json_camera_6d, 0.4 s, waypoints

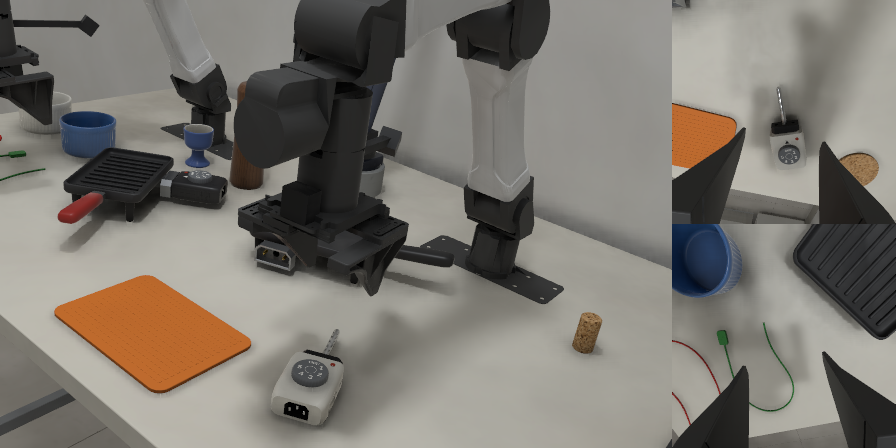R -437 -167 1044, -8 87 49, 70 40 -60, 75. L 7 46 726, -12 90 43, 80 34 -49, 75. Camera 458, 12 -90 -42
{"right": {"position": [-0.437, -0.167, 1.044], "rotation": [0.714, -0.294, 0.635, 0.695, 0.400, -0.597], "gripper": 0.075}, "left": {"position": [0.007, 0.046, 0.726], "rotation": [0.583, -0.286, 0.760, 0.804, 0.336, -0.490], "gripper": 0.075}}

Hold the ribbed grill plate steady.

{"right": {"position": [-0.395, -0.167, 1.067], "rotation": [0.917, -0.185, 0.354, 0.399, 0.450, -0.799], "gripper": 0.060}, "left": {"position": [-0.017, -0.006, 0.767], "rotation": [0.646, -0.207, 0.735, 0.747, 0.369, -0.553], "gripper": 0.075}}
